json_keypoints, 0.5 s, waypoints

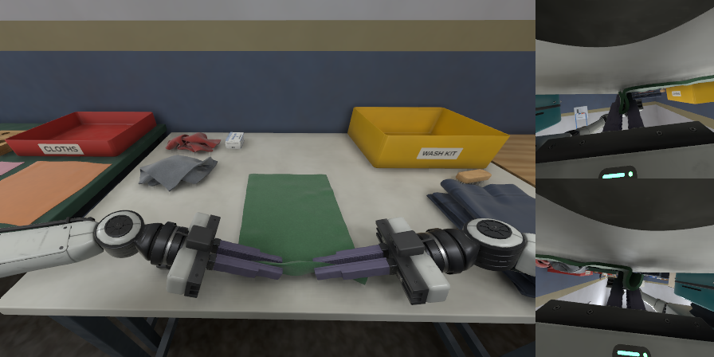R 359 -97 23, 3 95 -32, -100 3 0, 8. L 361 -12 22, -3 -94 -33, 100 -3 0, 10. Base. Head 0 36. Camera 158 0 367, 81 0 -58, 0 -100 0
{"right": {"points": [355.1, -211.1, 61.0, 372.8, -97.9, 22.7, 345.0, -97.0, 22.6]}, "left": {"points": [364.5, 101.2, 61.3, 376.4, -12.6, 22.1, 346.2, -11.7, 22.2]}, "base": [0.0, 0.0, 0.000], "head": [0.000, 0.621]}

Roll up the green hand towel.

{"right": {"points": [365.1, -215.1, 91.6, 382.1, -97.7, 68.5, 353.9, -97.0, 68.5]}, "left": {"points": [373.9, 103.8, 90.7, 383.1, -14.4, 68.3, 357.5, -13.7, 68.3]}, "head": [0.000, 0.620]}
